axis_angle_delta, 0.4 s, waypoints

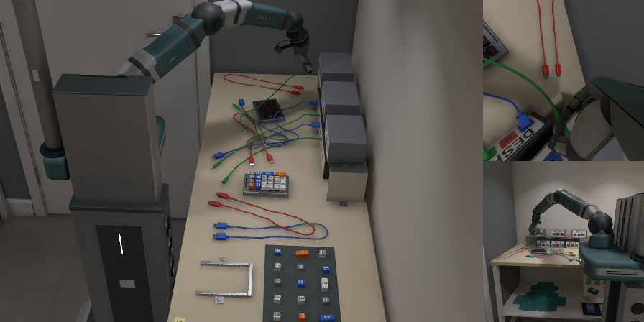R 519 -571 134, -31 -49 -81, 92 7 -39, 1, tips 19 33 107, 19 53 108, 7 45 62. Base. Camera -1410 -417 1184, 80 4 -60, 5 -100 0

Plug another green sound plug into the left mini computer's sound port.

position: 0.1 -0.6 0.0; rotation: 0.12 -0.88 0.46 0.1; gripper: 0.0; thumb: -0.1 0.4 -0.2; index: 0.2 -0.9 -0.6; middle: 0.0 0.0 0.0
base: 0.0 0.0 0.0
